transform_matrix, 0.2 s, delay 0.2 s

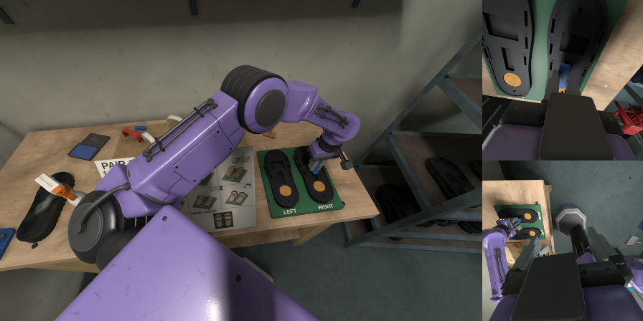R 420 -261 449, 0 0 -100, -62 -78 0, 94. L 572 15 80, -1 1 -100, 68 -73 -1, 17. Base. Head 34 55. Camera 110 39 649, 47 32 -82, 56 -83 0
right matrix: 0.784 -0.621 -0.001 0.420 -0.621 -0.784 0.005 -0.261 -0.004 -0.003 -1.000 0.449; gripper: 0.094
left matrix: 0.729 0.685 -0.009 0.572 0.685 -0.729 0.007 0.015 -0.002 -0.011 -1.000 0.080; gripper: 0.017
base: 0.000 0.000 0.000
head: 0.594 0.965

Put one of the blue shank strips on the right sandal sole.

right matrix: 0.784 -0.621 -0.001 0.420 -0.621 -0.784 0.004 -0.260 -0.004 -0.003 -1.000 0.449
left matrix: 0.745 0.667 0.000 0.574 0.667 -0.745 0.002 0.002 0.002 -0.002 -1.000 0.064; gripper: 0.011
head: 0.593 0.963
